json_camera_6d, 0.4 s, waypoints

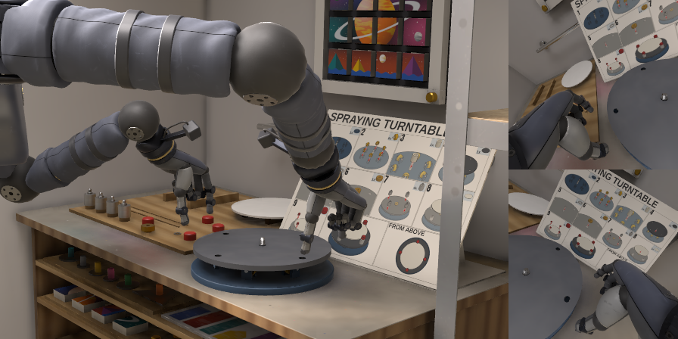R 120 118 1397, -13 92 37, 68 -18 71, 59, tips 15 -3 124, 15 97 125, 6 44 74, -10 40 66, -21 39 60. L -108 82 1566, 14 98 16, -54 21 -82, 42, tips 15 -8 125, 15 -87 126, 6 -43 74, -10 -40 66, -21 -39 59. Base. Camera 461, 1 -98 -18
{"right": {"position": [0.120, 0.118, 1.397], "rotation": [-0.718, -0.340, 0.607, 0.684, -0.185, 0.706], "gripper": 0.059, "thumb": [0.015, -0.003, 0.124], "index": [0.015, 0.097, 0.125], "middle": [0.006, 0.044, 0.074], "ring": [-0.010, 0.040, 0.066], "little": [-0.021, 0.039, 0.060]}, "left": {"position": [-0.108, 0.082, 1.566], "rotation": [0.831, -0.028, -0.555, -0.538, 0.210, -0.816], "gripper": 0.042, "thumb": [0.015, -0.008, 0.125], "index": [0.015, -0.087, 0.126], "middle": [0.006, -0.043, 0.074], "ring": [-0.010, -0.040, 0.066], "little": [-0.021, -0.039, 0.059]}, "base": [0.000, 0.000, 0.000]}

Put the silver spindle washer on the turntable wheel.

{"right": {"position": [0.120, 0.118, 1.397], "rotation": [-0.718, -0.341, 0.607, 0.684, -0.185, 0.706], "gripper": 0.058, "thumb": [0.015, -0.002, 0.124], "index": [0.015, 0.097, 0.125], "middle": [0.006, 0.044, 0.074], "ring": [-0.010, 0.041, 0.066], "little": [-0.021, 0.039, 0.059]}, "left": {"position": [-0.108, 0.082, 1.567], "rotation": [0.831, -0.028, -0.555, -0.538, 0.210, -0.816], "gripper": 0.071, "thumb": [0.015, 0.012, 0.123], "index": [0.016, -0.105, 0.124], "middle": [0.006, -0.043, 0.074], "ring": [-0.010, -0.040, 0.066], "little": [-0.021, -0.039, 0.060]}, "base": [0.000, 0.000, 0.000]}
